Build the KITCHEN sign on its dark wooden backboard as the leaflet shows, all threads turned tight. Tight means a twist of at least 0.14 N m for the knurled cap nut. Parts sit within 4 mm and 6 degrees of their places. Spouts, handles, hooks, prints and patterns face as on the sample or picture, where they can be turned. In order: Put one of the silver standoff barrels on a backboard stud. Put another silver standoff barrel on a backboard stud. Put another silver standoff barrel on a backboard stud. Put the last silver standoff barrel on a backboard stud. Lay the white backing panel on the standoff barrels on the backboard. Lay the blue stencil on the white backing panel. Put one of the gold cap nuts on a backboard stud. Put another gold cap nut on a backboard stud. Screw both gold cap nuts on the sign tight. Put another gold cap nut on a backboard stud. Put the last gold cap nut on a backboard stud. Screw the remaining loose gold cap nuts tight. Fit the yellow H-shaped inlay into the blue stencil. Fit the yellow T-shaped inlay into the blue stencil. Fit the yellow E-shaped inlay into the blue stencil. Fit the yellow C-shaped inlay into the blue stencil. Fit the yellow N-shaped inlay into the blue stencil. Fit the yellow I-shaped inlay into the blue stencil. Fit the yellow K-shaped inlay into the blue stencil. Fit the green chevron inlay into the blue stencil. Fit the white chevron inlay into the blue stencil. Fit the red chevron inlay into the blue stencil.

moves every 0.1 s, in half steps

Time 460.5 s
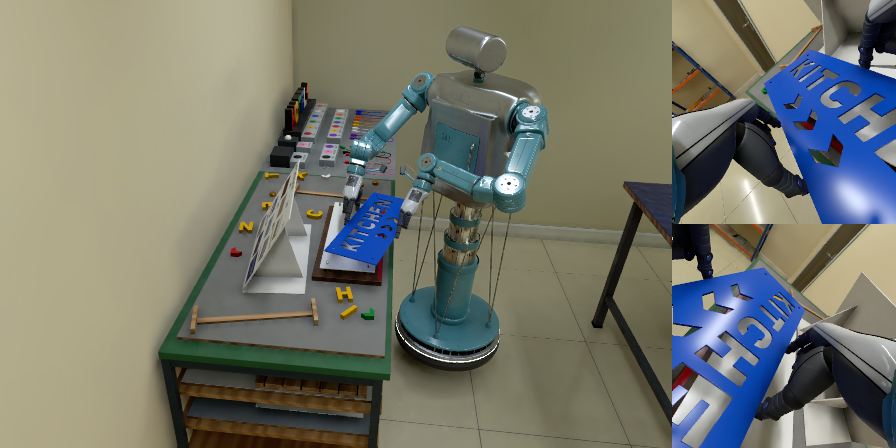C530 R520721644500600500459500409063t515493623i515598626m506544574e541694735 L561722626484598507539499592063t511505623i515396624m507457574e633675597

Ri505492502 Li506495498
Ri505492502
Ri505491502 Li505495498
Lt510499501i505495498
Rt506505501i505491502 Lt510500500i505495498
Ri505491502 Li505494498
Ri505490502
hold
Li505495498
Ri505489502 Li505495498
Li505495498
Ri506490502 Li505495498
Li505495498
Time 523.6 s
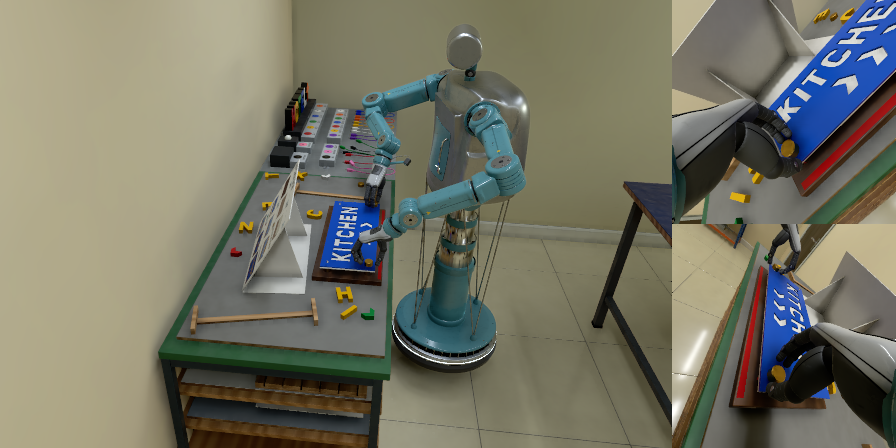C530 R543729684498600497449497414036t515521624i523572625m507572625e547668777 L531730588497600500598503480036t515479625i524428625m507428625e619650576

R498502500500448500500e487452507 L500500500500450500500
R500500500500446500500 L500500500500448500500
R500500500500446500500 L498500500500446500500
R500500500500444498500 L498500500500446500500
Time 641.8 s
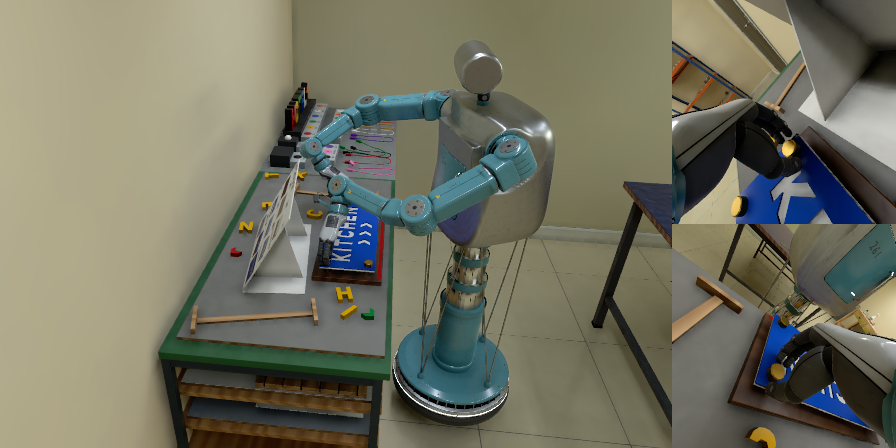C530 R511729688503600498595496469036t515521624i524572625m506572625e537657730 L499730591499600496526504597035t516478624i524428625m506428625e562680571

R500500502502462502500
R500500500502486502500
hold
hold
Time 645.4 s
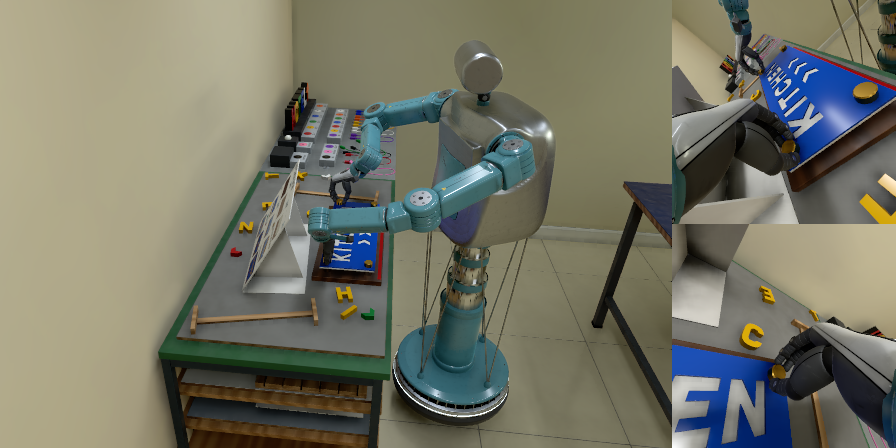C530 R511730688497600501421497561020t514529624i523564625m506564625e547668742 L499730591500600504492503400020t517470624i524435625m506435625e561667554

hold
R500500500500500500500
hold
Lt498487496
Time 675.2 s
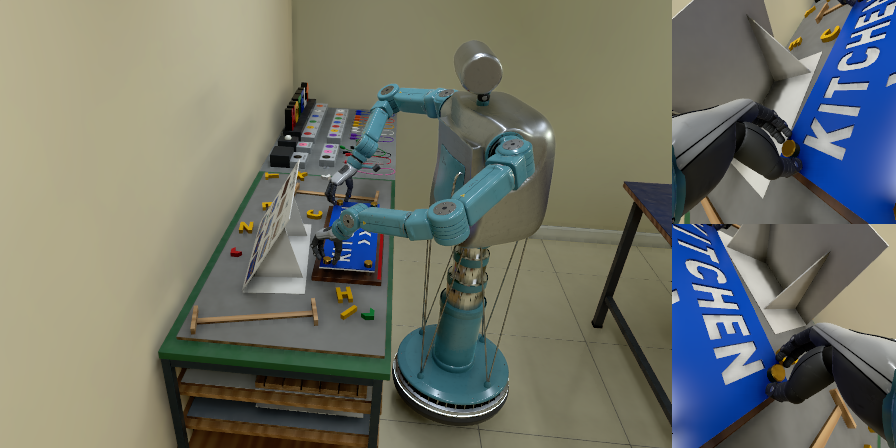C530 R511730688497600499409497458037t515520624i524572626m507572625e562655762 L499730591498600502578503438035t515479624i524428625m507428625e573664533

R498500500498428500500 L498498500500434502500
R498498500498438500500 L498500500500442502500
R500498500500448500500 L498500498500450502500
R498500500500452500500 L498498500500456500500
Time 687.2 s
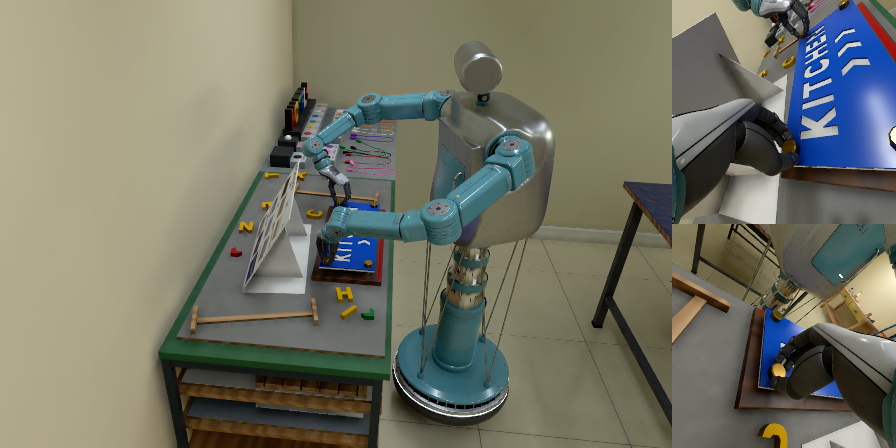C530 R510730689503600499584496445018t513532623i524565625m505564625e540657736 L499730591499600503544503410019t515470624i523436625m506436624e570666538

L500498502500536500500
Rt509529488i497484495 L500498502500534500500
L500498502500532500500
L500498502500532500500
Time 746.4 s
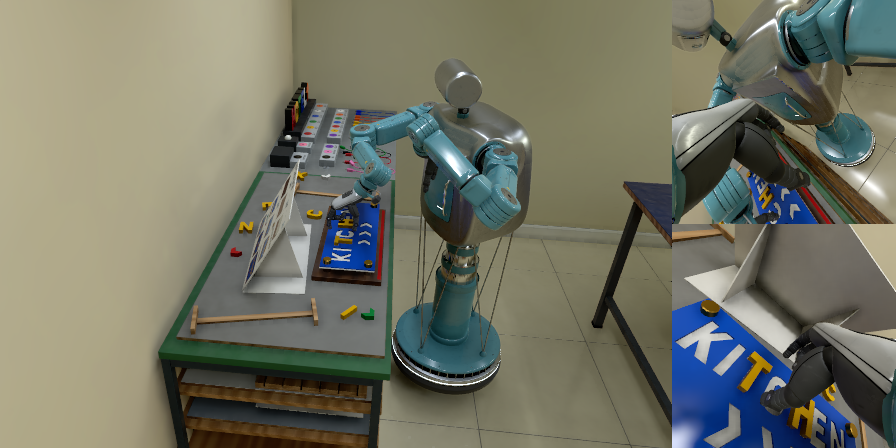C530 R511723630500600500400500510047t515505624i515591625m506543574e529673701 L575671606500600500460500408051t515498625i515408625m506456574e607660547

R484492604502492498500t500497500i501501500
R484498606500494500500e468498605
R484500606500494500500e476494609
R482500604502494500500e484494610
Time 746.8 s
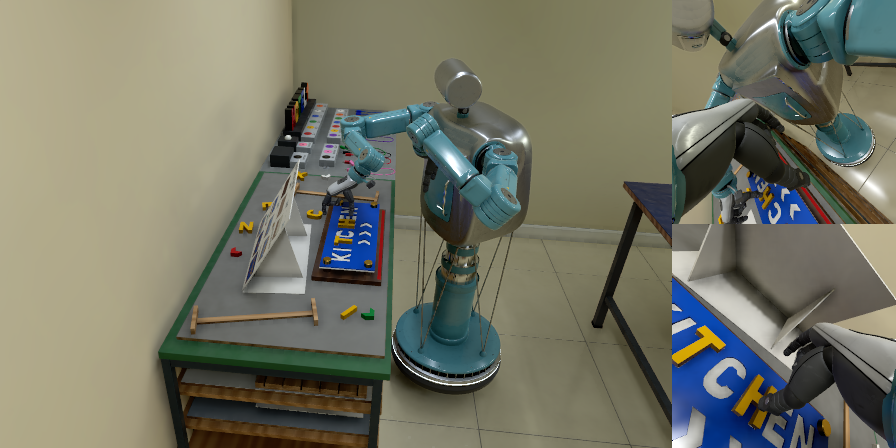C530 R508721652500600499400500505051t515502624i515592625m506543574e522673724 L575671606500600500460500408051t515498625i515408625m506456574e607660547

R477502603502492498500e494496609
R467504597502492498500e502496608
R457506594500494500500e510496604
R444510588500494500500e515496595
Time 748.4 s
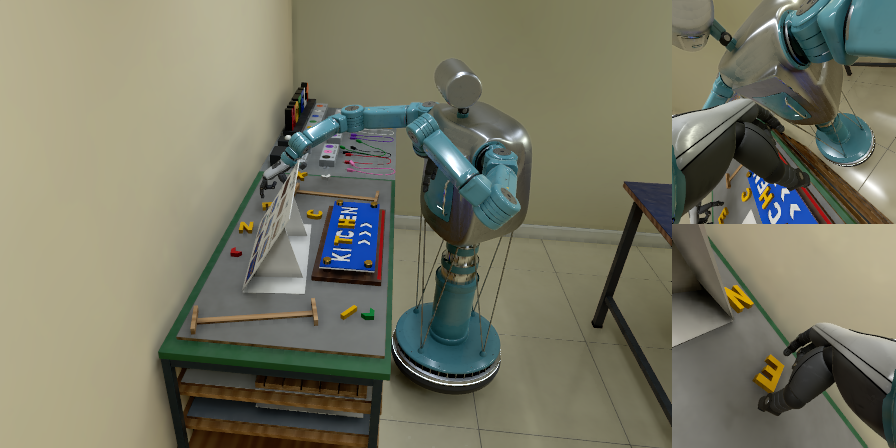C530 R449732701501600500401501485051t515502624i516592625m506543574e524674755 L575670606500600500460500408051t515498625i515408625m506456574e607660547

R476506504500498500500
hold
R500500500500500502500
hold
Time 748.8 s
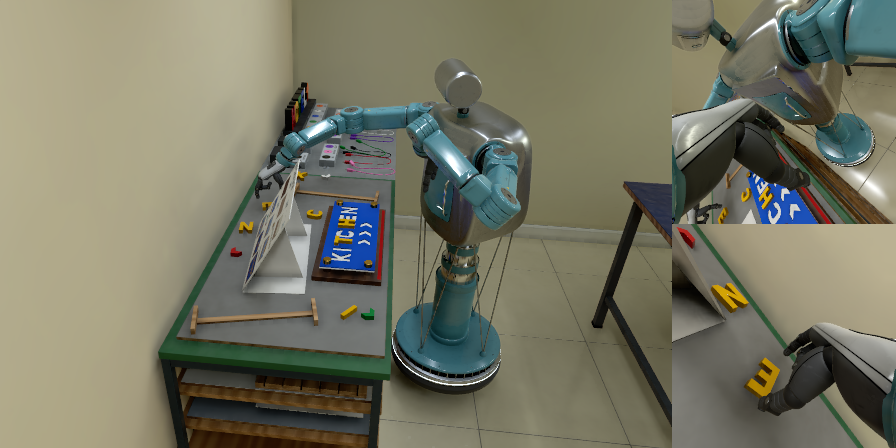C530 R444733702501600500401501484051t515502624i516592625m506543574e524675753 L575671606500600500460500408051t515498625i515408625m506456574e607660547

hold
hold
hold
R502520500t500506500i500493500
R502540498
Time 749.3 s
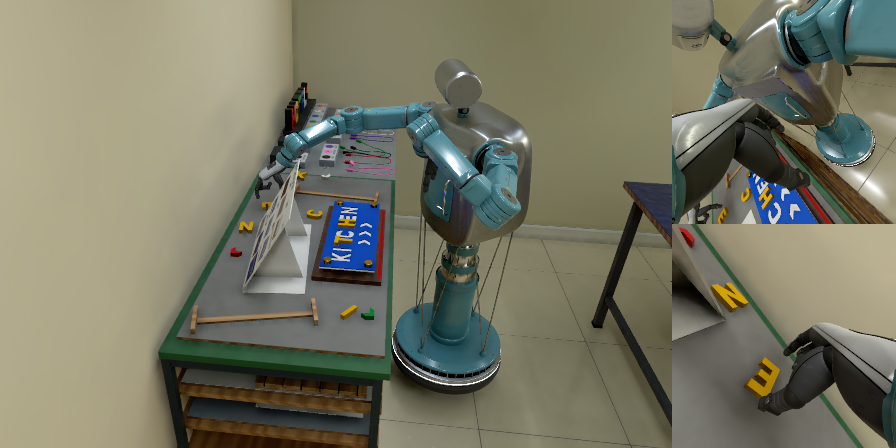C530 R444734702500600500401500484049t515503624i516590625m506543574e524675753 L575671606500600500460500408051t515498625i515408625m506456574e607660547

R500546498i500493500
R500538500t500505500i500493500
R500522500t500505500
Ri500499500
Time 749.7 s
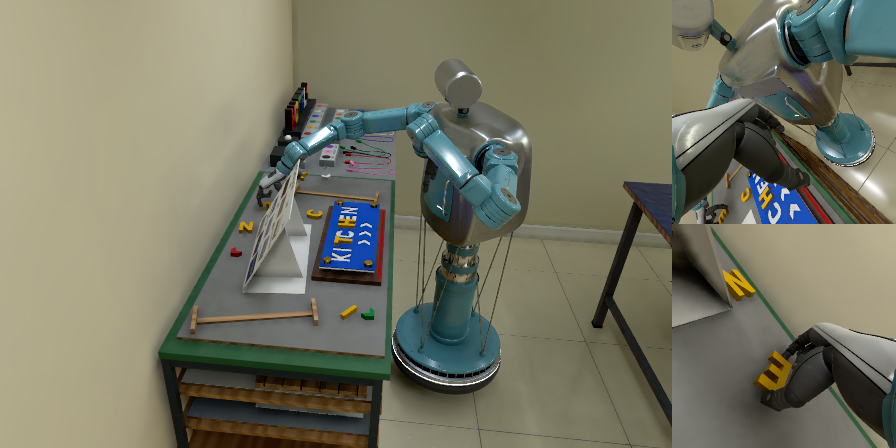C530 R444742702500600500401500484038t515509624i516581625m506543574e524679751 L575671606500600500460500408051t515498625i515408625m506456574e607660547

Rt500499500i500499500
Rt500505500i500493500m500500499
Rt501511499i501487499m500500497
Rt501517498i501484498
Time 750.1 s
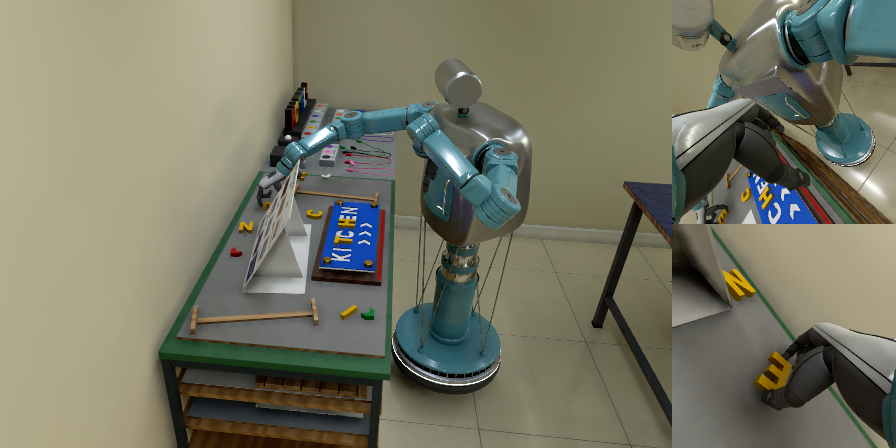C530 R444742702500600500401500484036t515510624i515579625m506543573e524679751 L575671606500600500460500408051t515498625i515408625m506456574e607660547

Rm500500497
Rt501517498i501483498m500500497
Rm500500497
Rm500500497
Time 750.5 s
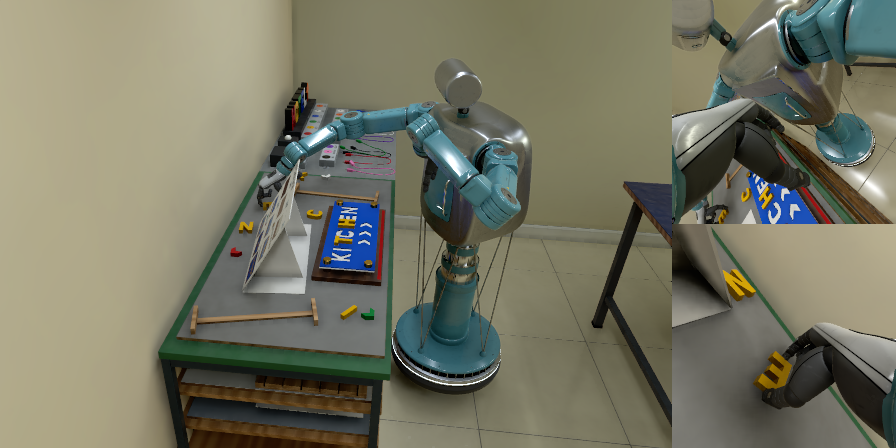C530 R444742702500600500401500484035t515511624i515579625m506543569e524679751 L575671606500600500460500408051t515498625i515408625m506456574e607660547

Rm500500497
R515496493500492500500
R542486478500482500500m500500497
R565476466500472500500
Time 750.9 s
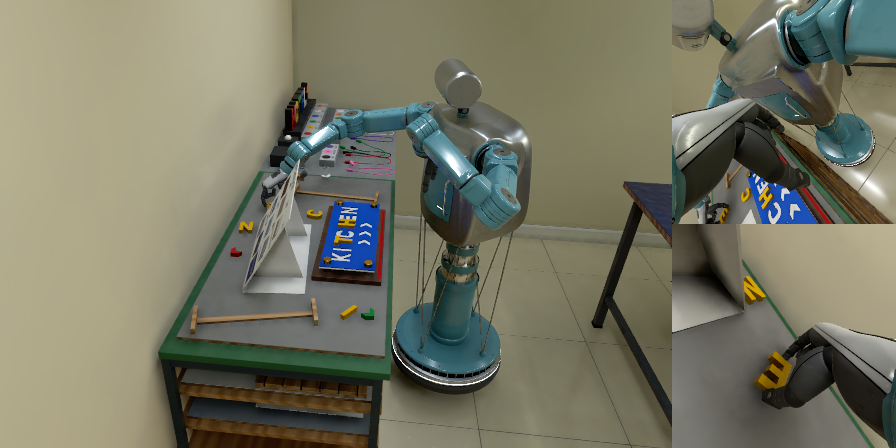C530 R448741700500600500402500478035t515511624i515579625m506544566e525679754 L575671606500600500460500408051t515498625i515408625m506456574e607660547

R580470458500466500500e510482545
R588470454500462498500m500501498e510480539
R592470451500460498500e509482533
R592470451500460498500e508486525
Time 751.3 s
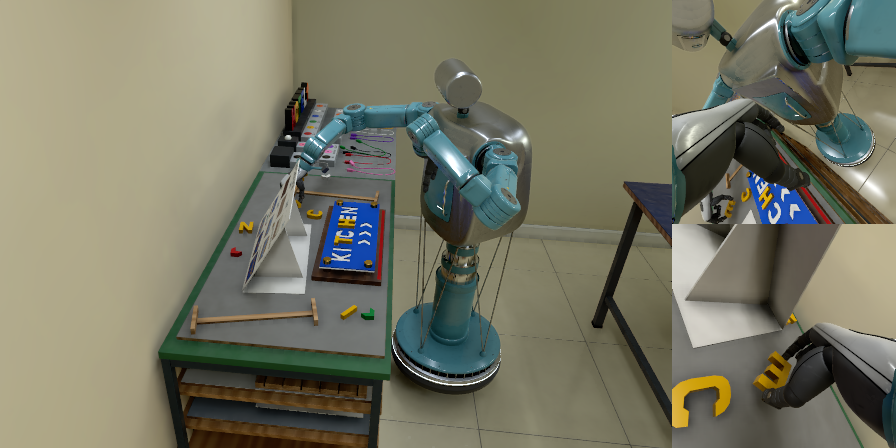C530 R468734689499600500413500451035t515511624i515579625m506544563e527675762 L575671606500600500460500408051t515498625i515408625m506456574e607660547

R592470451500462498500e506486520
R580472456500462498500
R561480466500462498500
R544486476500460498500
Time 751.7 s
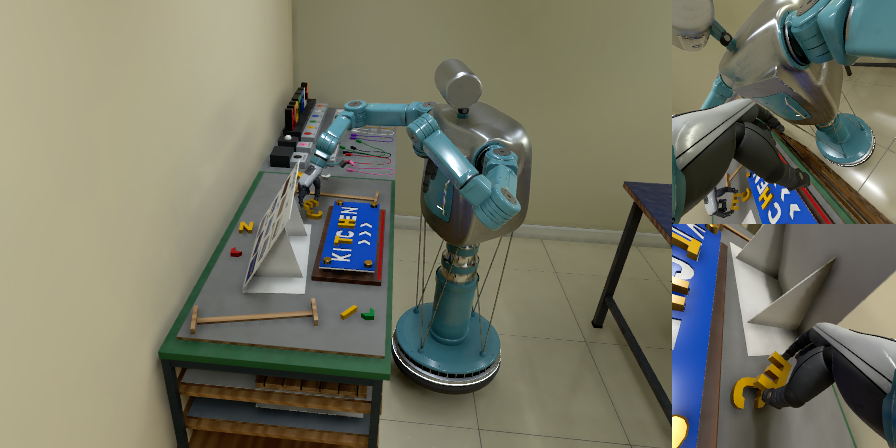C530 R483729681500600501430500429035t515511624i515579625m506545563e528673765 L575671606500600500460500408051t515498625i515408625m506456574e607660547

R531490483500460500500
R523490488500462500500
R521492488500462498500
R523492488498462498500
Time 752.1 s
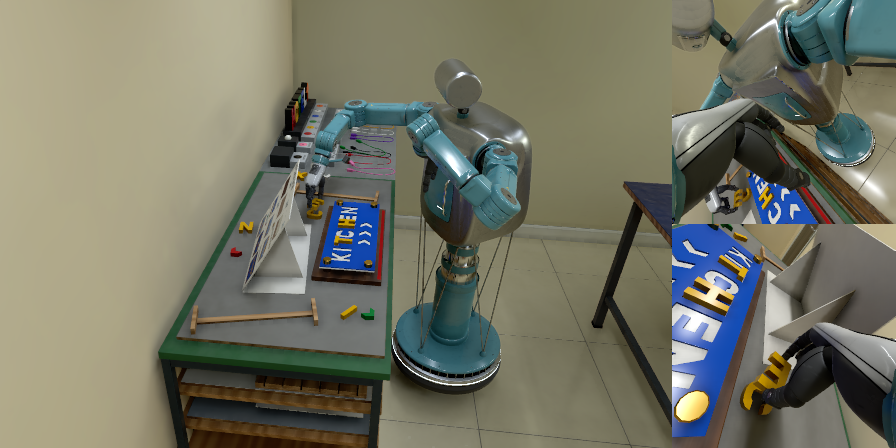C530 R488727678500600500453500412035t515511624i515579625m506545563e528672766 L575671606500600500460500408051t515498625i515408625m506456574e607660547

R523492488498462500500
R523492488500462500500
R523492488500460500500
R521494488500460500500t500517498
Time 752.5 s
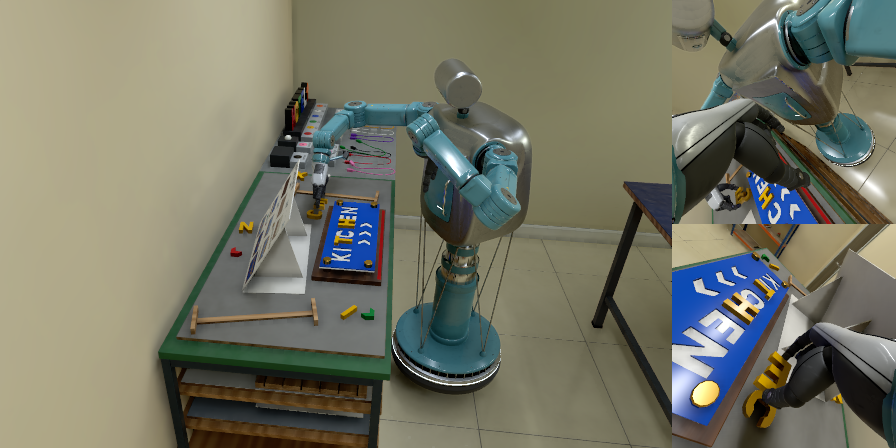C530 R493725676500600500479500402035t515511624i515579625m506545563e527672765 L575671606500600500460500408051t515498625i515408625m506456574e607660547

R523494488500462500500e492498483
R523492488502462500500
R521490488500462500500
R521494488500462498500
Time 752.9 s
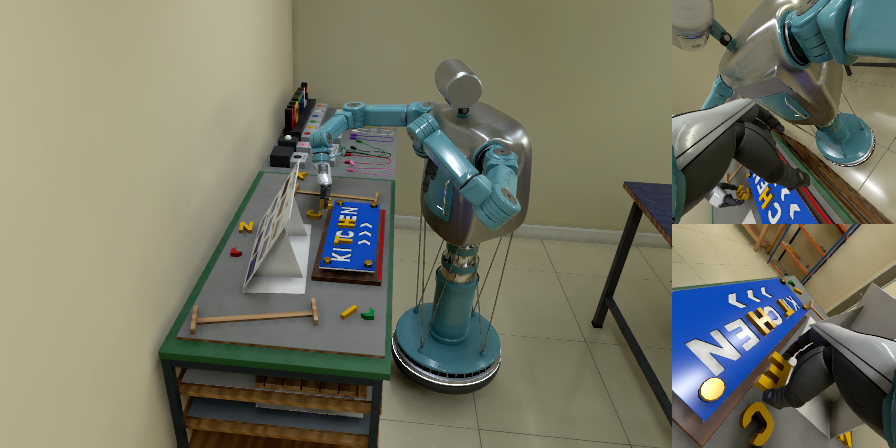C530 R498723673500600500507500400035t515511624i515579625m506545563e526673761 L575671606500600500460500408051t515498625i515408625m506456574e607660547

R523494490500462500500
R523492488500462500500
R523492488500462500500
R523494488500462500500
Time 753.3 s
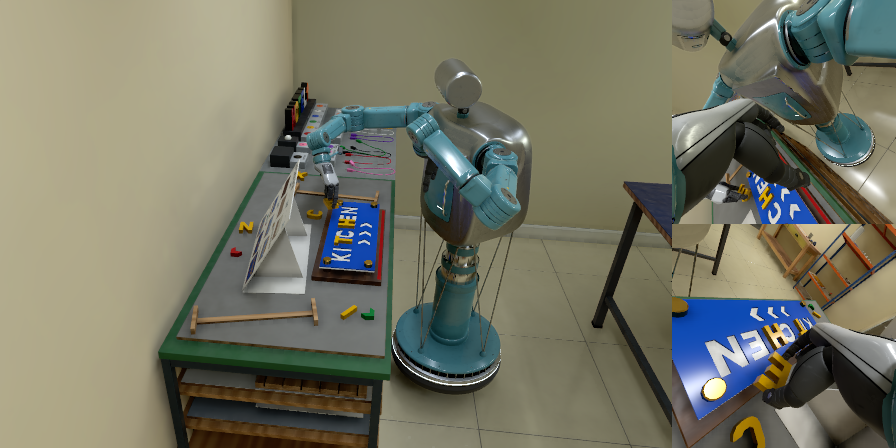C530 R503722671500600500534500406035t514511624i515579625m506545563e524674756 L575671606500600500460500408051t515498625i515408625m506456574e607660547

R521492488500462500500
R523492488502460500500
R523494488502462500500e491494465
R523494488500462500500e493492467
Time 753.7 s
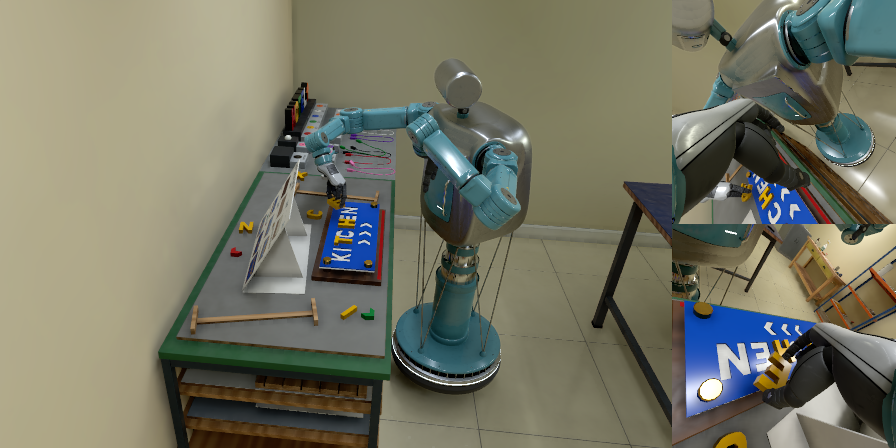C530 R507721668500600500559500419035t514511624i515579625m506545563e523674749 L575671606500600500460500408051t515498625i515408625m506456574e607660547

R523494488500462500500
R523496488500462500500
R523498488500462500500
R523500488500462500500
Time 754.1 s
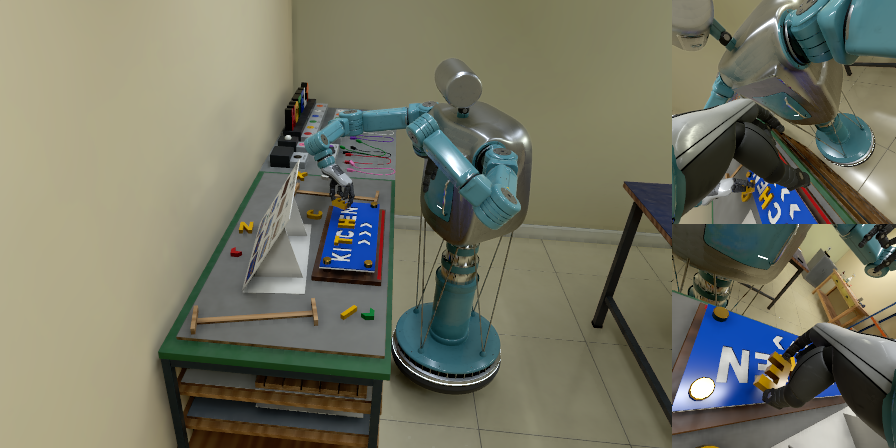C530 R512720666500600500579500439035t514511624i515579625m506545563e522674742 L575671606500600500460500408051t515498625i515408625m506456574e607660547

R523500488500462500500
R523504488502462500500
R519510488502462500500
R515516491500462500500
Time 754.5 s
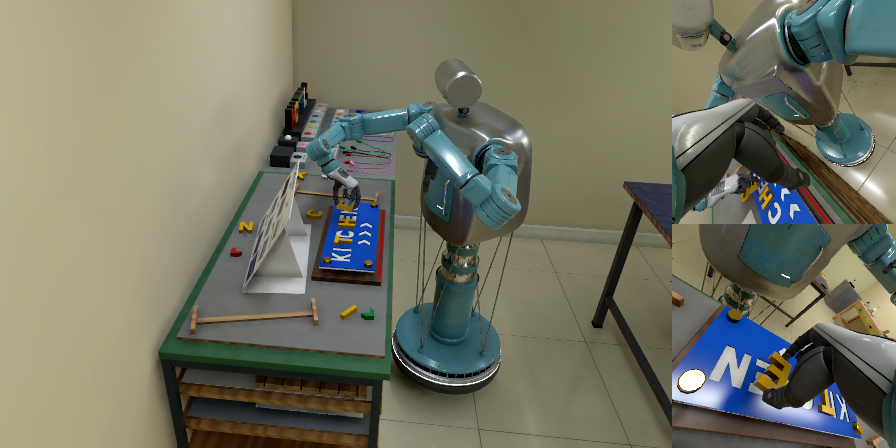C530 R517721663500600500593500463035t514512624i515579625m506545563e521674734 L575671606500600500460500408051t515498625i515408625m506456574e607660547

R512520495500462500500e501502464
R508522497500466500500e501500468
R504518498500472500500
R504514498500480500500
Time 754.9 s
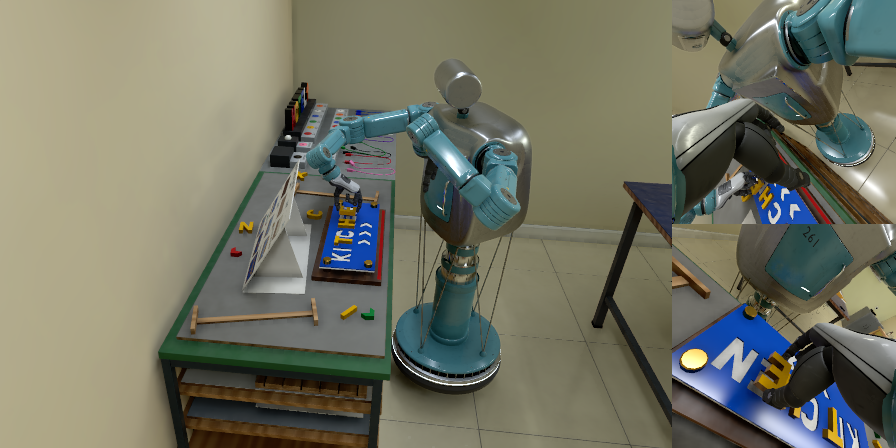C530 R518725663500600500599500485035t514511624i515579625m506545563e522675727 L575671606500600500460500408051t515498625i515408625m506456574e607660547

hold
hold
hold
R498510500
R498520500
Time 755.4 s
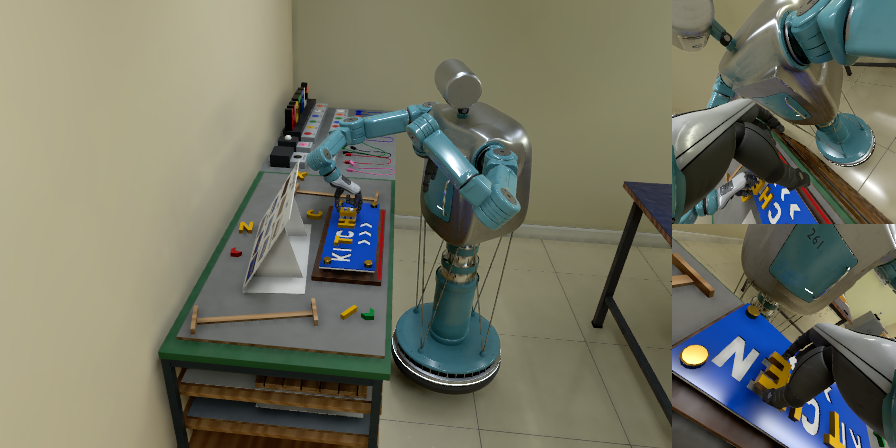C530 R518726663500600500599500487035t514511624i515579625m506545563e522676725 L575671606500600500460500408051t515498625i515408625m506456574e607660547

R500522500
R500514500
R500510500
R500506500
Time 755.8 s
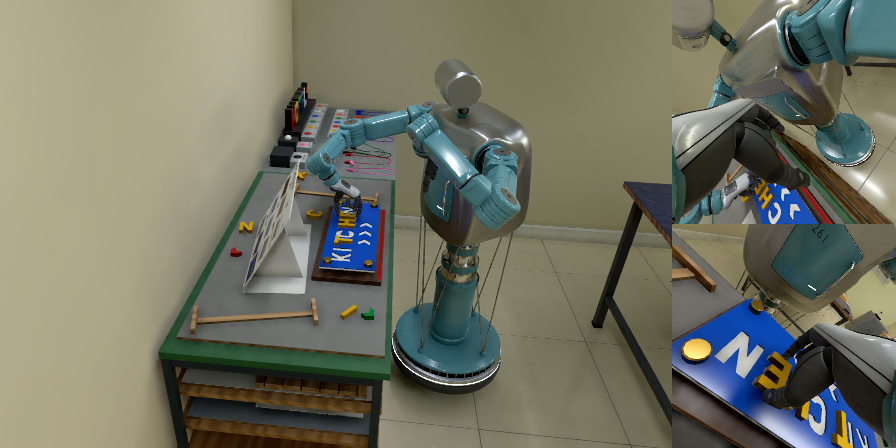C530 R518730663500600500599500487035t514512624i515579625m506545563e522678725 L575671606500600500460500408051t515498625i515408625m506456574e607660547

hold
hold
R500502502500502500500
R500502502500504500500
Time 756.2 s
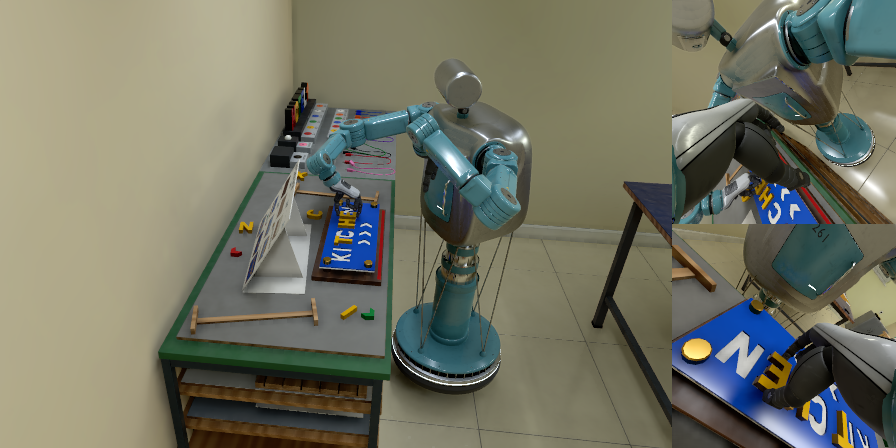C530 R518730663500600500599500487035t514512624i515579625m506545563e522678725 L575671606500600500460500408051t515498625i515408625m506456574e607660547

R502502502
hold
R502502502
R500502502
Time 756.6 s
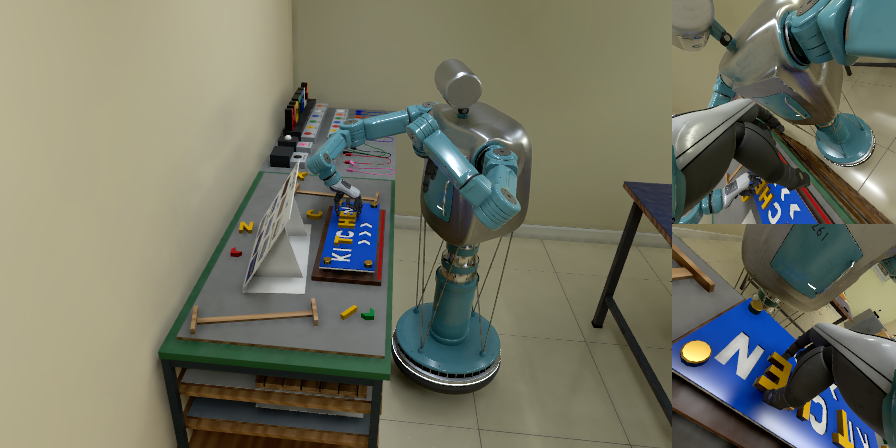C530 R518730663500600500599500486036t513511624i515579625m506545563e522678726 L575671606500600500460500408051t515498625i515408625m506456574e607660547

hold
R500502500
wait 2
R500504500500498500500t502508500i501492499
Rt501500500i500499500
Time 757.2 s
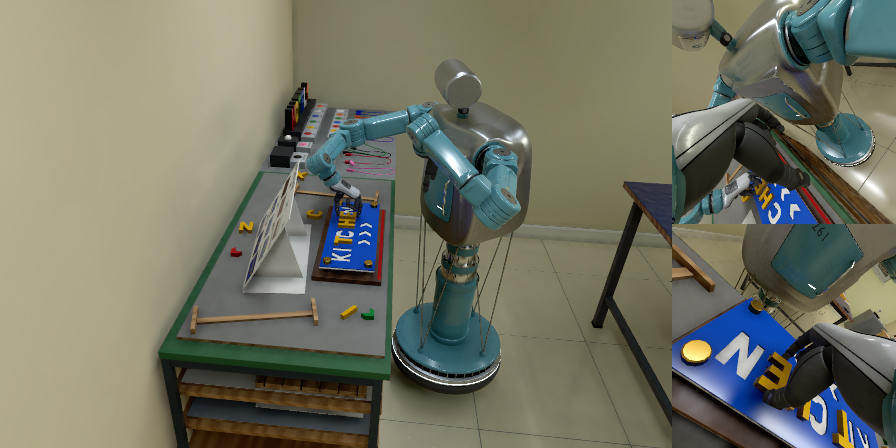C530 R518730663500600500599500486036t514511624i515579625m506545563e522678726 L575671606500600500460500408051t515498625i515408625m506456574e607660547

Rt500499500i500501500
R500502500t499499500i500502500
R500498500t499498500i500502500
R500494500500502500500t500498500i500503500
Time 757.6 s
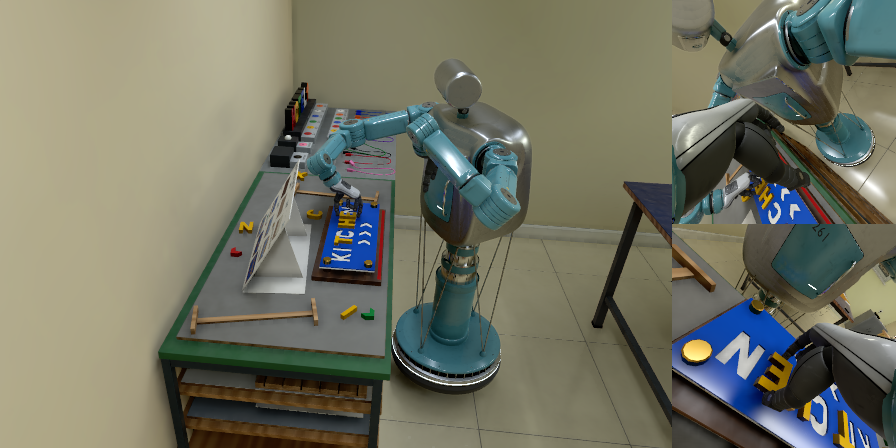C530 R518730663500600500599500486040t513508624i515581625m506545563e522678726 L575671606500600500460500408051t515498625i515408625m506456574e607660547

R500482500t501496500i500506500m500499504
R498476500t501497500m500500506
R498480500t501499500m500500506
R500492500t501501500m500500506
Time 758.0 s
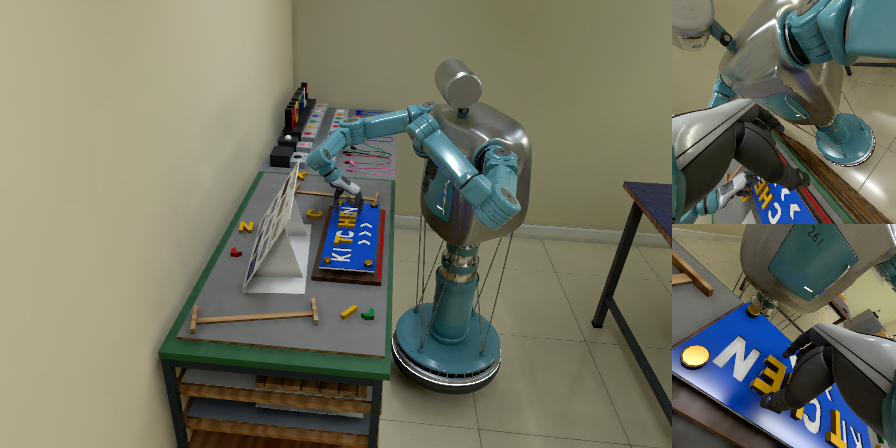C530 R518726663500600500599500486045t514506624i515587625m506544569e522676726 L575671606500600500460500408051t515498625i515408625m506456574e607660547

Rm500499505
hold
Rm500500502
Rt500506500i500494500
R500498498500498500500t500512500i500489500
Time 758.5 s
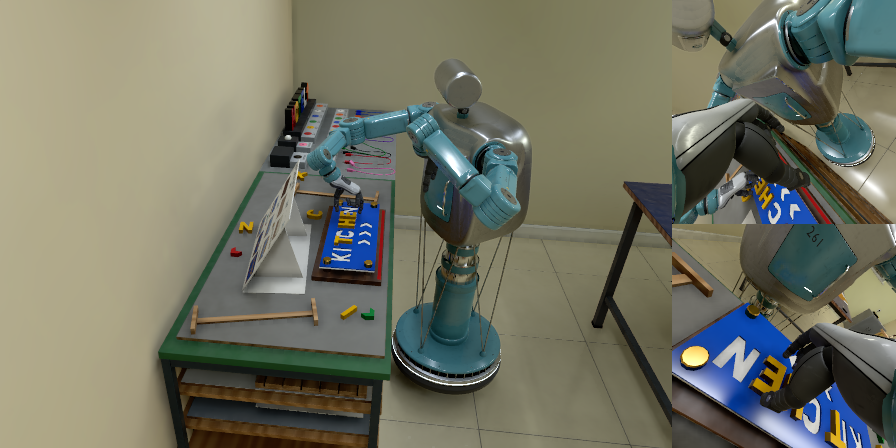C530 R518726663500600500599500486042t515508624i515586625m506543574e522676726 L575671606500600500460500408051t515498625i515408625m506456574e607660547

R500496498t500512500i500488500
R498496496t500510500i500488500
Rt500508500i500495500
R500498498t500501500i500495500
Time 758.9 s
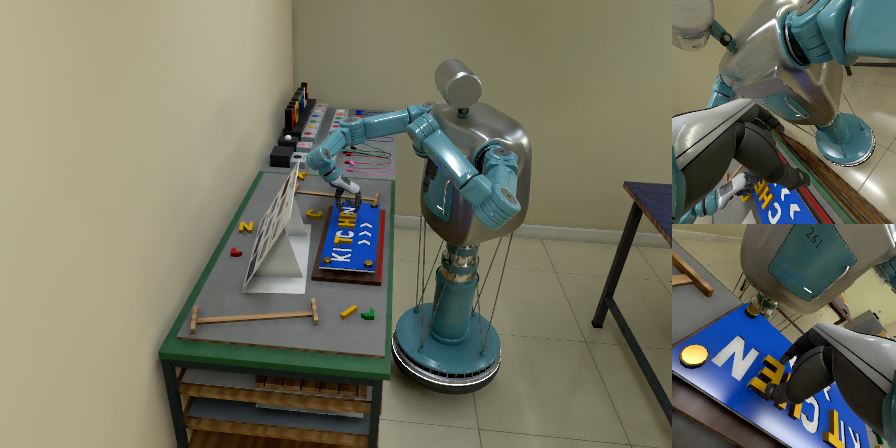C530 R518726662500600500599500486024t515520624i515573625m506544574e522676725 L575671606500600500460500408051t515498625i515408625m506456574e607660547

R500500498500498500500t500502500
Rt500499500
R498504498t501506499i501493499m500500499
R498504498t501500500i500499500m500500501
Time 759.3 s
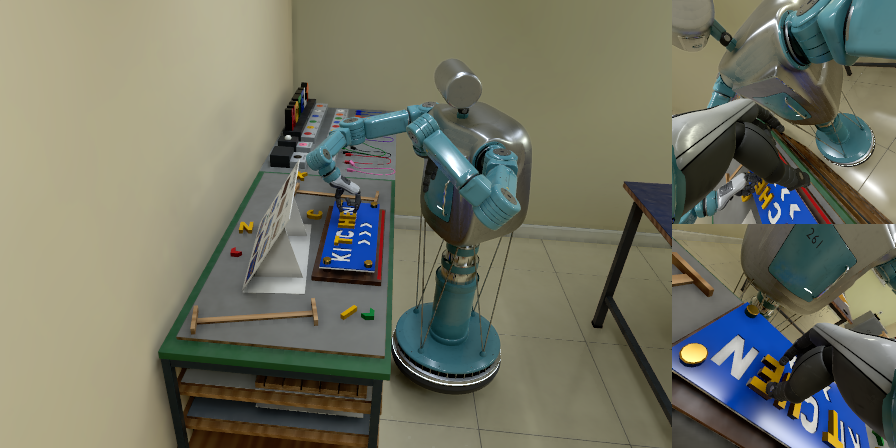C530 R518726662500600500599500487019t515522624i515569625m506543574e522676725 L575671606500600500460500408051t515498625i515408625m506456574e607660547

R500506498t500505499i500495499m500500499
R500510498t500500501i500503500m500500501
R500514500i500502500
R500514500
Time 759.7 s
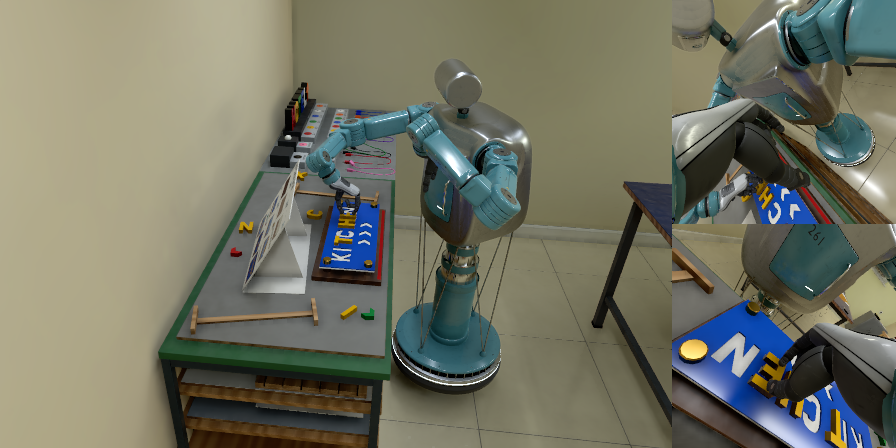C530 R518727662500600500599500487016t515525624i516567625m506543574e522677724 L575671606500600500460500408051t515498625i515408625m506456574e607660547

R500514500i499502501
R500518500
Ri499503501
Rt499498500
hold
Ri499504500
Ri499505500
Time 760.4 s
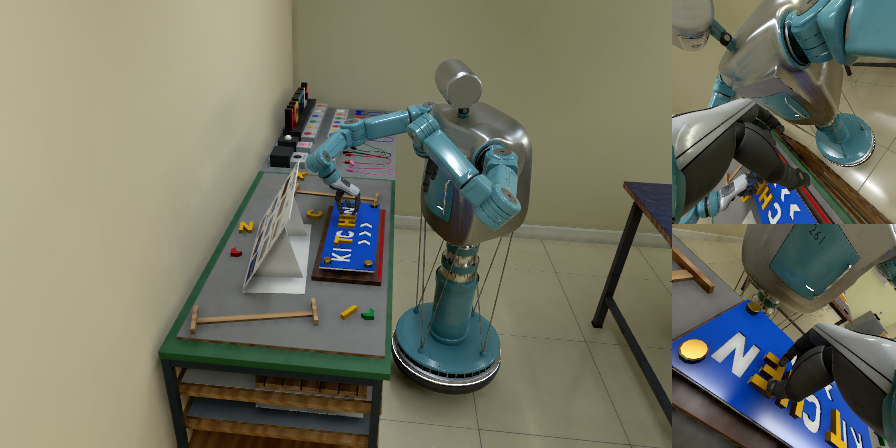C530 R518728662500600499599500487016t515525624i515568625m506543574e522677724 L575671606500600500460500408051t515498625i515408625m506456574e607660547

R500518500
R500518500i499505501
R500520500i499505501
Rt500501500i500501501
R500522500t500506499i500496499m500500498
Rt501508499i501493499m500500497
Ri501494499m500500497
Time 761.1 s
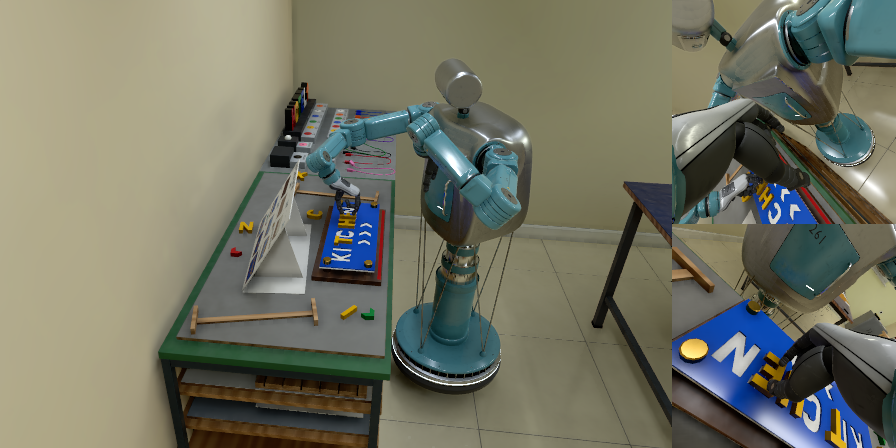C530 R517728662499600499599501487014t515526624i516566624m506544573e522677724 L575670606500600500460500408051t515498625i515408625m506456574e607660547

Rt500507499m500500497
R504520500502498498500t500504499i500500501m500500497
Rt500502500i499502501m500500497
R504522500t500500501i499504501m500500497
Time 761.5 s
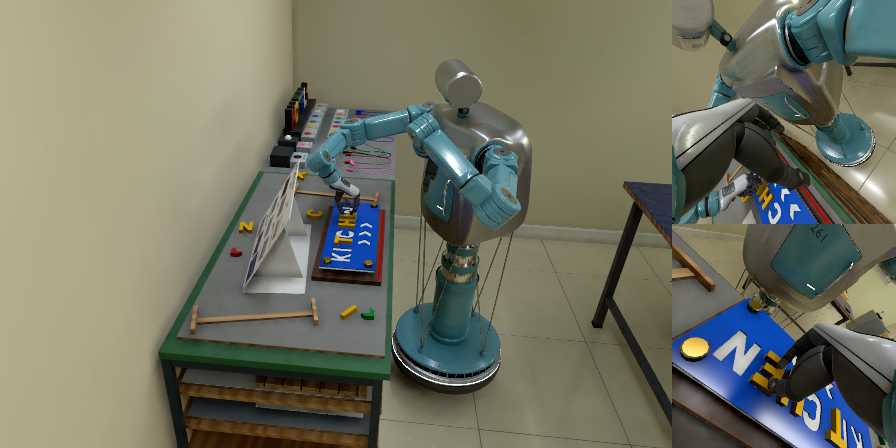C530 R517728662498600499599502488009t516528623i516561624m506543569e522677724 L575671606500600500460500408051t515498625i515408625m506456574e607660547

R502524502t500501501m500500499
R502528500t500500501m500500501
R502530500i499505501m500500502
R502532500m500500503
hold
Rm500500502
Rm500500502
Rt499499501
R502530502t499498501i499505502
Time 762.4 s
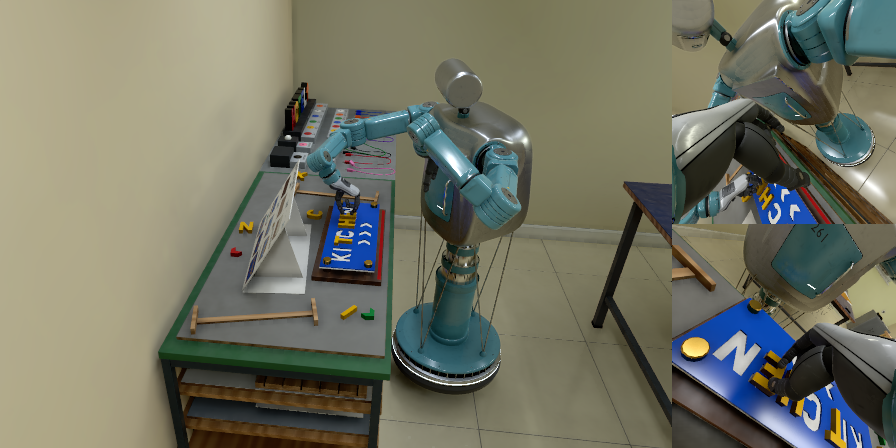C530 R517728662498600499599502488009t516529624i516562624m507543572e522677724 L575670606500600500460500408051t515498625i515408625m506456574e607660547

R502516502t500493501i499510502m500500501e502502500
R502500504t500483501i499520502m500500502e500494504
R503488506t500477501i499526501e499490506
R503478506t500480500i500525500
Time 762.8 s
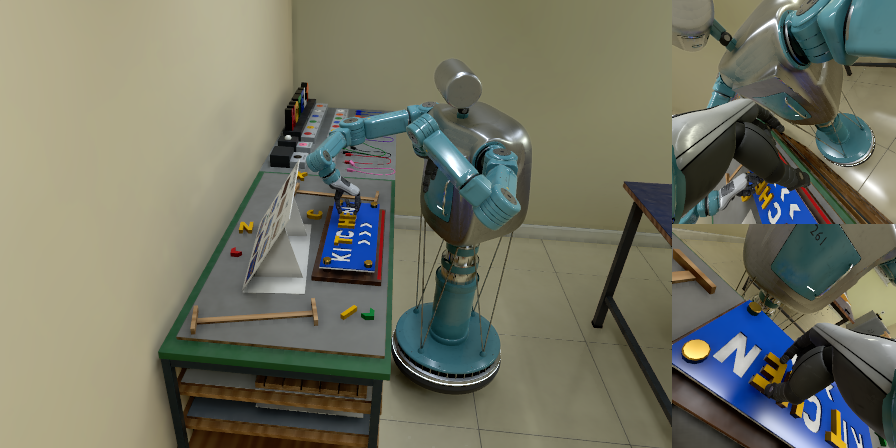C530 R518727662499600500599501488031t515515625i515579626m507543574e522676725 L575671606500600500460500408051t515498625i515408625m506456574e607660547

R502480504i500512499
Ri500504500
hold
Ri500499500
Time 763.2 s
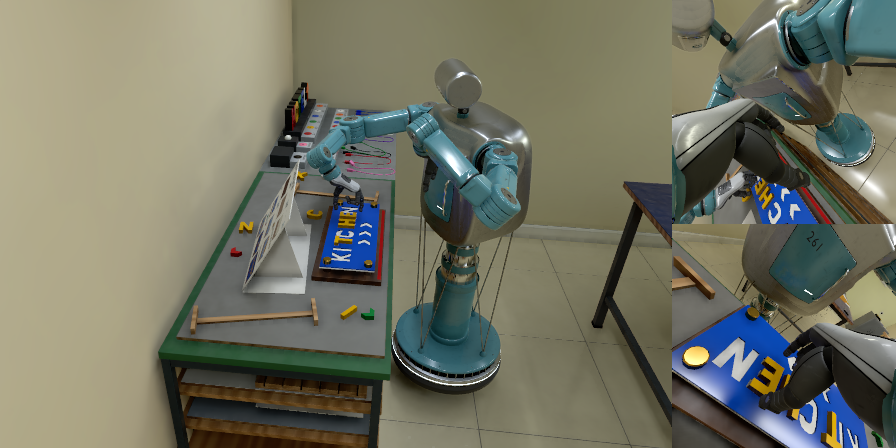C530 R518724663500600500599500488049t515503624i515590625m507543574e522675725 L575670606500600500460500408051t515498625i515408625m506456574e607660547

Ri500499500
R500514498t500503500i500498500
R500536496t500502500
R500540496500498500500
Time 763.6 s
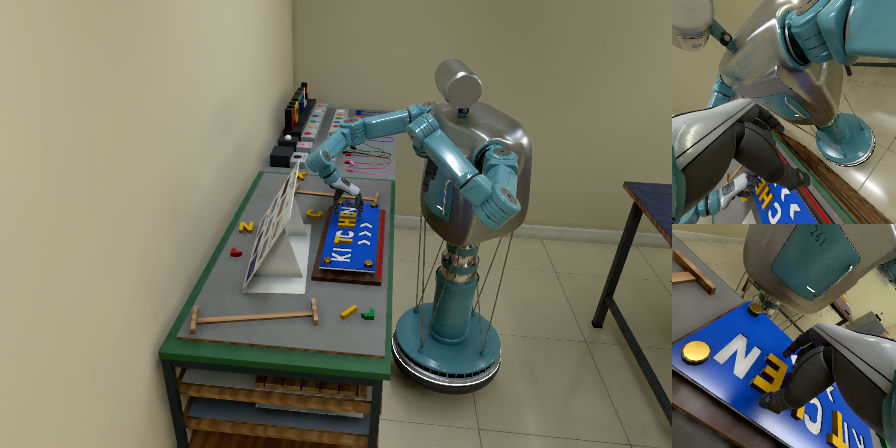C530 R518729662500600500599500488046t515505624i515589625m507543574e522676725 L575670606500600500460500408051t515498625i515408625m506456574e607660547

R498524496
hold
hold
R500500502
hold
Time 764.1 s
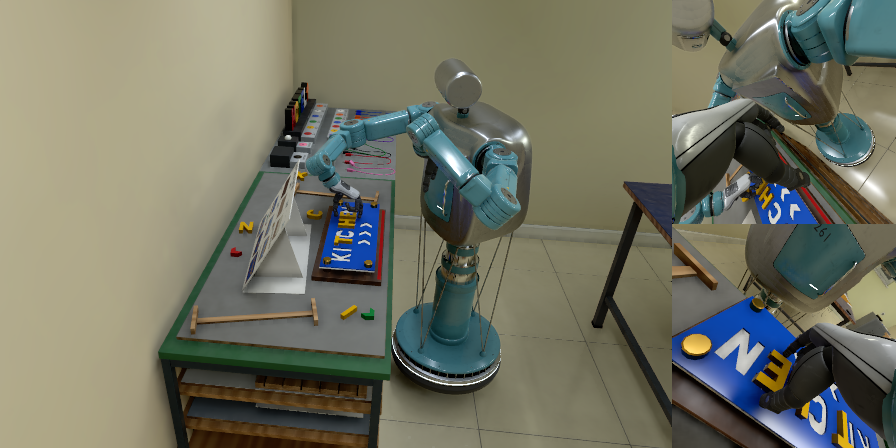C530 R518731662500600500599500489046t515505624i515588625m507543574e523678724 L575670606500600500460500408051t515498625i515408625m506456574e607660547

Rt500503500i500497500
Rt500505500i500495500
Rt500505500i500495500
Rt500505500i500495500
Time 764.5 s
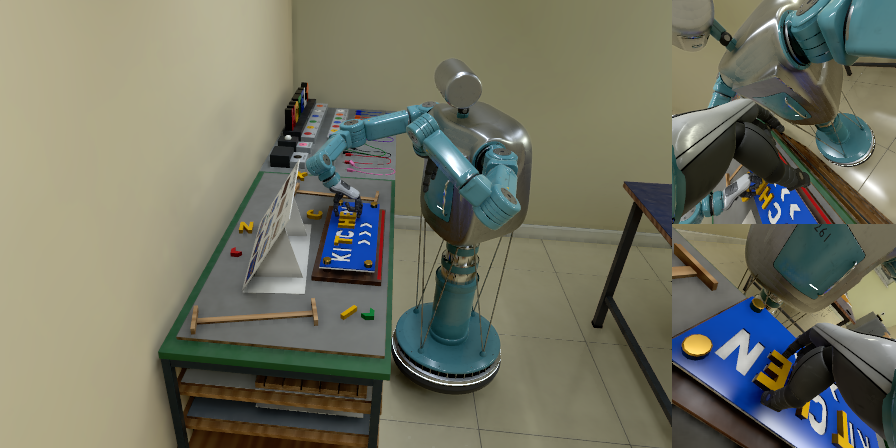C530 R518731662500600500599500489041t515508624i515585625m507543574e523678724 L575671606500600500460500408051t515498625i515408625m506456574e607660547

Rt500504500i500495500
Rt500504500i500495500
Rt500501500i500498500
Rt500507500i500492500m500500499
Rt501513499i501486499m500500497
Rt501515498i501484498
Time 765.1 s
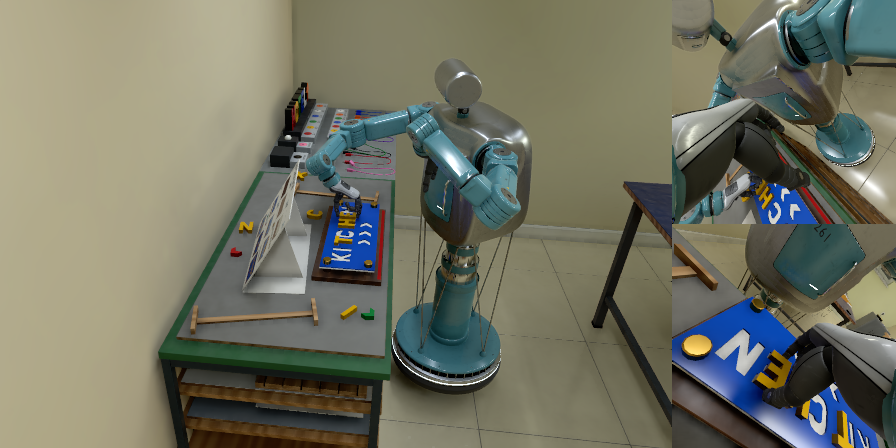C530 R518730662500600500599500489035t515512624i515581626m507543573e523678724 L575671606500600500460500408051t515498625i515408625m506456574e607660547

Rt501517498i502483498m500500497
Rm500500497
Rm500500497
Rm500500497
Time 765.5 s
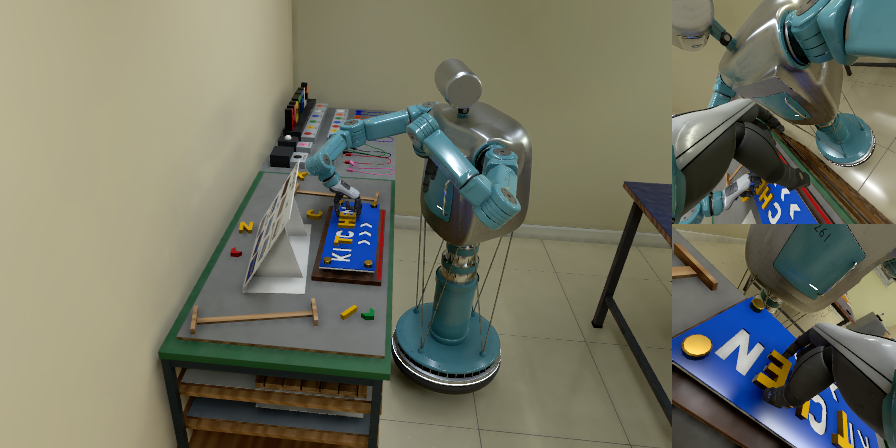C530 R518730662500600500599500489034t515513624i516580626m507543569e523678724 L575671606500600500460500408051t515498625i515408625m506456574e607660547

hold
Rm500500497
R500498500
R500494500m500500497
R500488500
